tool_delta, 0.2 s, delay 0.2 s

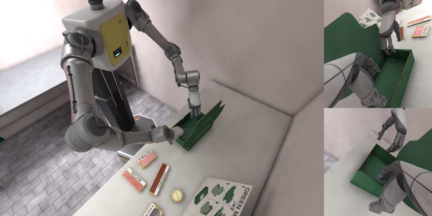R 46 831 437, 2 100 0, 79 -1 62, 70, tips 12 11 134, 25 90 135, 7 105 137, -11 91 131. L 158 779 604, 0 100 0, -14 0 99, 69, tips 12 -8 134, 25 -93 135, 7 -94 136, -11 -94 131. Base. Camera 1723, -4 77 64, 100 5 0

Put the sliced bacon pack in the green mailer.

R500508496501501500497t500498500i500501500m500488499r500501500 L499499500500500500501t500500500i500501500m500500500r500500500 B500500500
